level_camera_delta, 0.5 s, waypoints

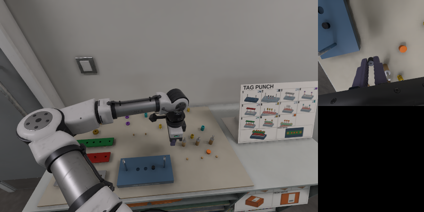R 60 488 355, 0 100 0, -8 0 100, 12. Base. Head -5 39. Camera 1462, 0 63 78, 100 0 0

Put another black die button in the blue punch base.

R411514426500500499488
